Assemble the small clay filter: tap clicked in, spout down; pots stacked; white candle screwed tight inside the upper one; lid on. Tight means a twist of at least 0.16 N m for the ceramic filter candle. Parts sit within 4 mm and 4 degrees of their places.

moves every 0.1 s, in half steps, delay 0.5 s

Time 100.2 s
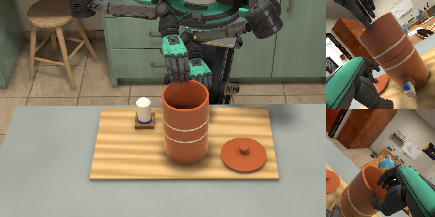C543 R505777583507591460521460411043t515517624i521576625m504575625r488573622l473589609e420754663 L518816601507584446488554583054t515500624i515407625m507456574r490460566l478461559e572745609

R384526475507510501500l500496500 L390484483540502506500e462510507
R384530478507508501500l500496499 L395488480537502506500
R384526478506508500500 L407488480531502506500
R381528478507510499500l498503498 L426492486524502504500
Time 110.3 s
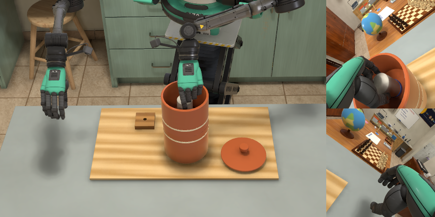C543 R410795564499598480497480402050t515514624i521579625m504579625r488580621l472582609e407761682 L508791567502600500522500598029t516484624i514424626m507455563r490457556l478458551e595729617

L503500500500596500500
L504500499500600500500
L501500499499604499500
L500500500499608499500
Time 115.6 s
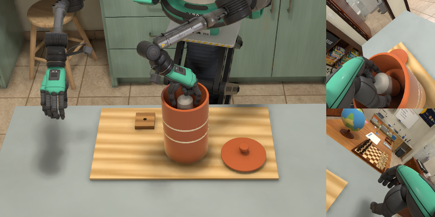C543 R410795564499598480497480402050t515514624i521579625m504579625r488580621l472582609e407761682 L508791567502600500400502502033t515486624i515421626m507456574r490460566l479461560e550737618

L500498500500598500500t502473493i504528492m500500497r500500497
L500496500500606500500t502476495i503526494m500500497r500500497l501500497
L500496500499608501500t502480496i502522495m500500497e599472500
L497498500499608501500t501485497i501517497m500500497r500500497
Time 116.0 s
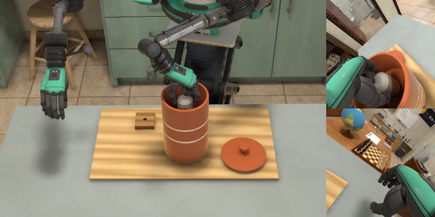C543 R410795564499598480497480402050t515514624i521579625m504579625r488580621l472582609e407761682 L508791567502600500403502524028t515483624i515423625m507456573r490460565l479461559e555733618

L499498501500608500500t501489498i501512498m500500497r500500497l500500498e600500501
L499496501500606500500t501492499i501509499m500500497l500500498
L499496501500606500500t501494499i501507499m500500497r500499498l500499498
L499498501500606500500t500495500i501506500e581538498
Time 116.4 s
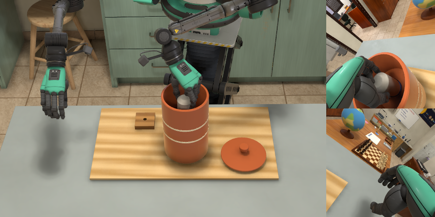C543 R410795565499598480497480402050t515514624i521579625m504579625r488580621l472582609e407762682 L508791567501600500447501585027t515482624i515424625m507456569r490460561l479461555e574726617

L500498500500604500500t500496500i501505500m499500500r499498500l500499500
L501498501499598501500t500493499i501507499m500500501l500499501
L500498500499594501500t500494499i501506499
Re500502500 L500500500500596500500t500496499i501505499m500500501r500500501l500500501e506574477
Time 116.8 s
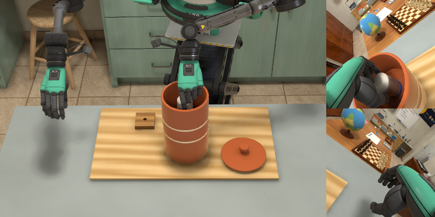C543 R410795564499598480497480402050t515514624i521579625m504579625r488580621l472582609e407762682 L508791568502600500524499597029t515483624i514424625m507456566r490460558l479461553e595729617

L501500499500598500500t500495499i501506499m500500502
L503500500500600500500t500490499i501509499m500500501
L501500501500604500500t499487498i501514498m500500499r500499499l500500499
L501500501499608499500t499484497i502517497m500500497r500499498l500499498
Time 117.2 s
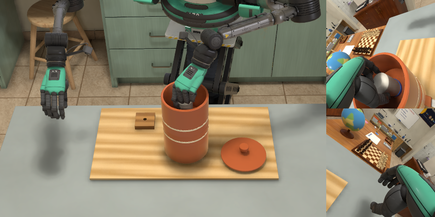C543 R410795565499598480497480402050t515514624i521579625m504579625r488580621l472582609e407761682 L508791568502600500584499555029t515484624i515423625m506456566r490458559l479459553e605740615

L500500500499610499500t499486498r500499497e383508482
L499500501499604499500t499488498i502515497m500499498
L500498503499590499500t499489499i501514498m500499498l500499499
L503498503500566497500t499490499i501512499
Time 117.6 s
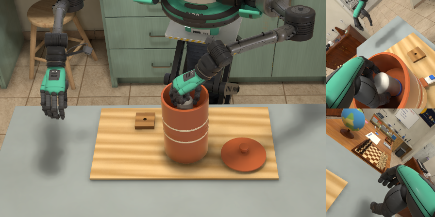C543 R410795565499598480497480402050t515514624i521579625m504579625r488580621l472582609e407761682 L508791568501600500599499483028t516482624i515423625m506456567r490458559l478460554e597752610

L501498501500532497500t500491499i501511499
Lt500492499i501509499
Lt500494499i501507499m500500501l501501500
Lt500495499i501505499m500501502r500500501l501501501
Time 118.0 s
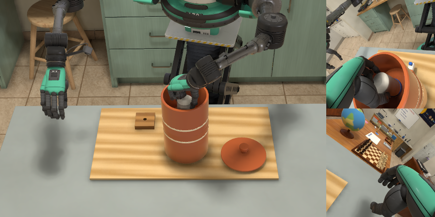C543 R410795564499598480497480402050t515514624i521579625m504579625r488580621l472582609e407761682 L507790567500600500560500420028t515483624i515424625m506455564r490457557l478458552e572754607

Lt500497500i500503500m500500501
L501500501499502499500t500499500i500501500m500500499r500500499l500499500
L501500501499490499500t500501500i500499500r500500499
L503500500500464500500t500501500
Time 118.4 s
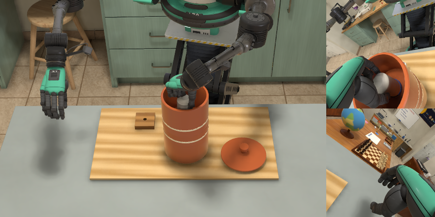C543 R410795565499598480497480402050t515514624i521579625m504579625r488580621l472582609e407761682 L508790567501600500549500413029t515483624i515424626m506455563r490457556l478458551e565753609

L501500499500434500500t500502500i500498500e600500490
L501500499499410501500t500503500i500498500
L503498500499396501500t500505500i500494500m500501504r500502502l500501501
L501496501500390503500m500501506r500501504l501502505e616484520
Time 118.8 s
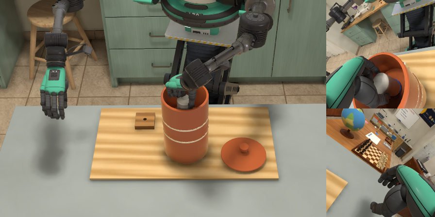C543 R410795565499598480497480402050t515514624i521579625m504579625r488580621l472582609e407761682 L507790567502600499551498414031t514485624i515423626m506455563r490457556l478458551e566753608

L500498503500392503500t500502500m500500507l500502503
L499498501500396503500i500500499m500500506r500501506l501502505
Re500502500 L499498501500400503500t501500500i500501500m500500505l501501504e542454525
L499496501499404501500m500500504r500501505l501501504
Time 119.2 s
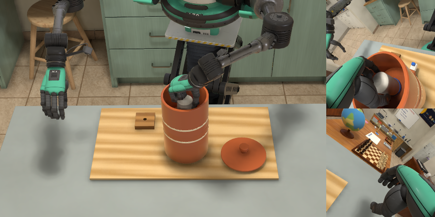C543 R410795564499598480497480402050t515514624i521579625m504579625r488580621l472582609e407762682 L508791567503600499591497459035t514488624i515419626m506456563r490458557l478458551e590753608

L499496501499404501500i500501500r500500502
L499498501499402501500m500500501r500500502
L499500501500398500500e456450504
L499500501500394500500
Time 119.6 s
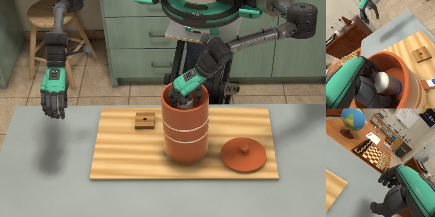C543 R410795565499598480497480402050t515514624i521579625m504579625r488580621l472582609e407762682 L508791568502600501594497535038t515490624i515416625m506456572r490460563l479461557e605746613

L499498499500390500500e415460497
L500500500501390499500
L500498500501390499500e395480500
L501500501501390499500
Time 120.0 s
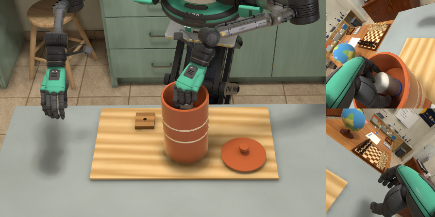C543 R410795565499598480497480402050t515514624i521579625m504579625r488580621l472582609e407762682 L508791568501600501546499589038t515490624i515417625m506456574r490460566l479461559e601735616

L500498503501390499500
L499500504501390499500
L499502504501390499500e397536504
L499502504501402499500
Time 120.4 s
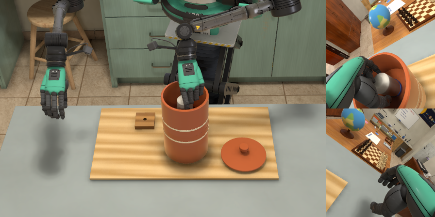C543 R410795565499598480497480402050t515514624i521579625m504579625r488580621l472582609e407762682 L508791567500600501467500594038t515490624i515417625m506456574r490460566l479461559e582729615

L499500504501418499500e424524520
L500500503500448500500
Le480500509
L500498500501498501500
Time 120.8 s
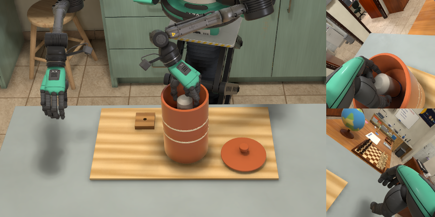C543 R410795565499598480497480402050t515514624i521579625m504579625r488580621l472582609e407762682 L508791567500600499408501540038t515490624i515417625m506456574r490460566l479461559e561734615

L501498499
hold
Lt500499500i500502500
L500500500499502499500t500495500i500505500
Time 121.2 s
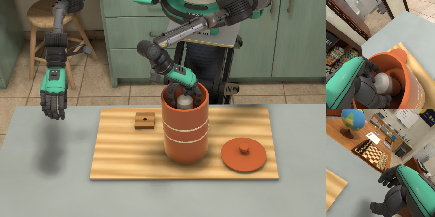C543 R410795564499598480497480402050t515514624i521579625m504579625r488580621l472582609e407762682 L508791567501600499400501500038t515490624i515417625m506456574r490460566l479461559e550737617

L501500501500504497500i500505500
L500502503500506497500i500505500
L499502501501506499500t500496500
L500500500500524500500t500495500i501506500
L500500500500550500500t501482497i502518497m500500498r500500497l500499498
